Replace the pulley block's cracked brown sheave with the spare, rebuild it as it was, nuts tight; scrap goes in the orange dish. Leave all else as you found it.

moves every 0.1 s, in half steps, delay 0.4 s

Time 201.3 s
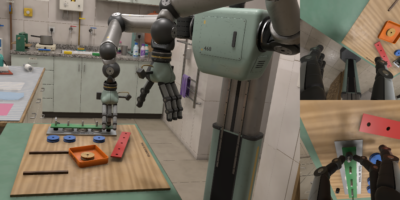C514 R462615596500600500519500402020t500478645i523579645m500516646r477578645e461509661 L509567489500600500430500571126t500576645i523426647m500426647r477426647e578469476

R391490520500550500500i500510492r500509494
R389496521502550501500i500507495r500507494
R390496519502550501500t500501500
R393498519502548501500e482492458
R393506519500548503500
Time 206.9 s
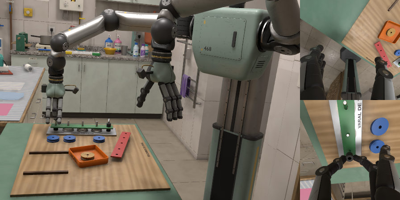C514 R406612585501600500519500402014t500482645i523584643m500515646r477578645e453506633 L509567489500600500430500571126t500576645i523426647m500426647r477426647e579469476

R503508500i500499500
R503508500
R503508500i500497502
R503508500i500495503
R504508501
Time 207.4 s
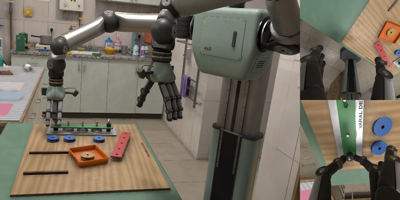C514 R406615585500600500519500402015t500483645i523591638m500515647r477583643e453508632 L509567489500600500430500571126t500576645i523426647m500426647r477426647e579469476

R504508501
R503504500
hold
Ri500499500m500492497
Ri500498501m500493497r500499500
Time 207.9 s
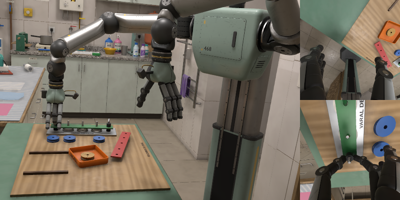C514 R406618585500600500519500402015t500482645i523586641m500515647r477584642e453509632 L509567489500600500430500571126t500576645i523426647m500426647r477426647e579469476

Rt500504499i500499500m500495498
Rt500501500i500501500m500498500r500501500
R504496501t500499500m500500501r500501500
Rm500501500
R503496500t500499500
Rt500499500m500501500
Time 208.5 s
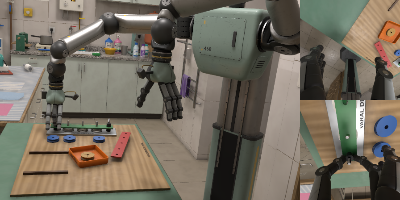C514 R406619585500600500519500402015t500482645i523584642m500515646r477583643e453510631 L509567489500600500430500571126t500576645i523426647m500426647r477426647e579469476

R503492500t500497500m500503500
R504480501t500493500i500506496m500508500r500506496
R504468501t500490500i500511493m500510500r500511492
R504456501t500488500i500512492m500512500r500512492e500476500
R505448496500498500500t500487500i500511492m500512500r500512491
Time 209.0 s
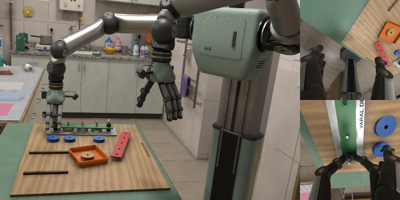C514 R406618585500600500519500402018t500481645i523585642m500516647r477584642e453510631 L509567489500600500430500571126t500576645i523426647m500426647r477426647e579469476

R510458470500492500500t500487500m500512500r500508494
R518476441500484500500t500491500i500505496m500509500r500506495
R521496413500474500500i500503497
R523514404500470500500
R520540422502468501500i500503497
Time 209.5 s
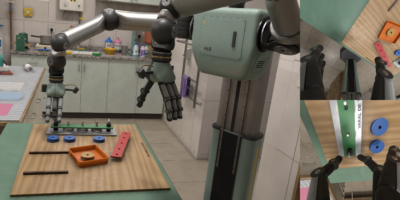C514 R406610585500600500519500402042t500469645i523597634m500529647r477596634e453504634 L509567489500600500430500571126t500576645i523426647m500426647r477426647e579469476

R513560447502468501500r500501499
R508558476500472500500i500503498
R504544491499478502500
R503524500499488502500i500503497
Ri500502498
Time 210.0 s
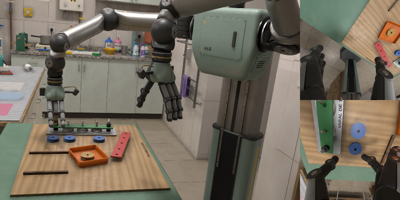C514 R411612564500600500541500409059t500461645i523599632m500537647r477602630e453506617 L509567489500600500430500571126t500576645i523426647m500426647r477426647e579469476

Ri500501499
hold
R504498501t500502500m500498500
R504510501t500505500m500495500
R507522500
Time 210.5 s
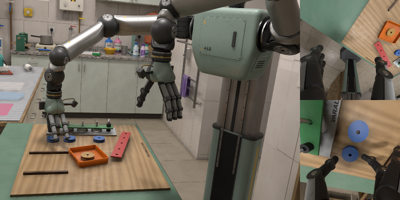C514 R411622561500600500556500417059t500460645i523602629m500538647r477603629e454512611 L509566490500600500430500572126t500576645i523426647m500426647r477426647e579469476

R506520499t500505500m500494500
R503510500t500505500m500494500
Rt500505500m500494500
Rt500505500m500494500
Rt500505499i500499501m500492498r500499501
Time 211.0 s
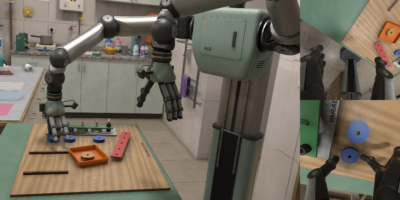C514 R412625561500600500555500417053t500463645i523603629m500534647r477603629e455513610 L509567489500600500430500571126t500576645i523426647m500426647r477426647e579469476

Rt500509498i500494505m500485496r500495504
Rt500513496m500479493r500494505
Ri500494505r500494505
R504494501t500515496i500494505m500479493r500494505e501494488
R505486504500502500500i500494505m500479494r500494505
R506462509500508500500i500493505r500493505
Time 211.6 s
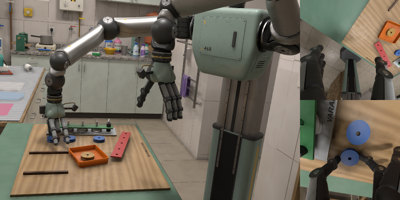C514 R412626561500600500555500417045t500467645i523601630m500530647r477602630e455515610 L509567489500600500430500571126t500576645i523426647m500426647r477426647e579469476

R510440520500516500500i500493504r500493504
R519434547500526500500i500496502r500493504
R528444575500532500500i500495503r500493504
R530460589498532499500i500493504r500493504
R530476589498532499500r500493504
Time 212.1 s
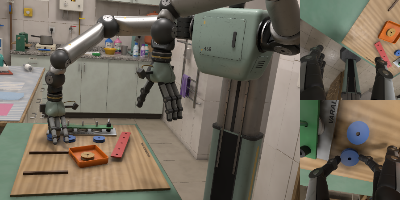C514 R412623561500600500553500415043t500468645i523592638m500529647r477592637e454511612 L509567489500600500430500571126t500576645i523426647m500426647r477426647e579469476

R526492575501528498500
R521500554501520498500
R514504528500510500500
R506506509500504500500
hold
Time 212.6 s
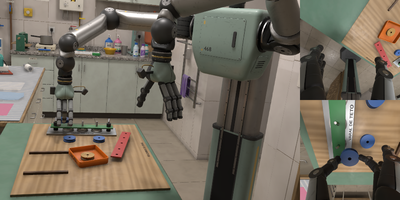C514 R417610580500600499528499404043t500468645i523583643m500529647r477582643e454504637 L509566490500600500430500571126t500576645i523426647m500426647r477426647e579469476

hold
hold
R504498501
R504500501
R503502502
